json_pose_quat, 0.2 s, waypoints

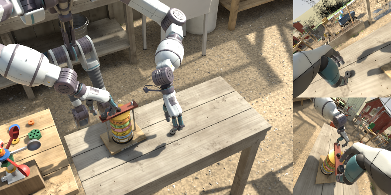R 616 -128 1029, -1 0 -100, 48 88 -1, 47, tips 22 24 153, 34 91 155, 9 92 154. L 744 176 858, 1 0 -100, -100 5 -1, 50, tips 22 -23 153, 33 -94 155, 9 -93 154. Base. Camera 1568 -450 2088, -61 36 -71, 55 83 -5
{"right": {"position": [0.616, -0.128, 1.029], "rotation": [0.004, -0.248, -0.969, 0.004], "gripper": 0.047, "thumb": [0.022, 0.024, 0.153], "index": [0.034, 0.091, 0.155], "middle": [0.009, 0.092, 0.154]}, "left": {"position": [0.744, 0.176, 0.858], "rotation": [0.003, -0.688, 0.726, -0.004], "gripper": 0.050, "thumb": [0.022, -0.023, 0.153], "index": [0.033, -0.094, 0.155], "middle": [0.009, -0.093, 0.154]}, "base": [0.000, 0.000, 0.000]}

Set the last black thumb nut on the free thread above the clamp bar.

{"right": {"position": [0.617, -0.130, 1.030], "rotation": [0.002, -0.062, -0.998, 0.001], "gripper": 0.046, "thumb": [0.022, 0.025, 0.153], "middle": [0.009, 0.092, 0.155]}, "left": {"position": [0.744, 0.175, 0.859], "rotation": [0.005, -0.686, 0.727, -0.005], "index": [0.033, -0.093, 0.155]}}
